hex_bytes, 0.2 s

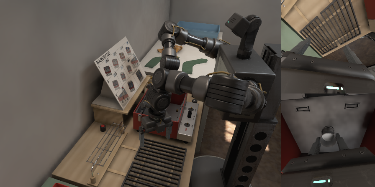R 137 769 1057, -1 100 0, 15 0 99, 49. L 72 666 693, 0 100 0, 92 0 40, 110. Base. Camera 859, 1 53 85, 100 -2 0

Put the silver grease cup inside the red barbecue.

80A7FD8A87EF8137FF93C800800800800800800000800800800
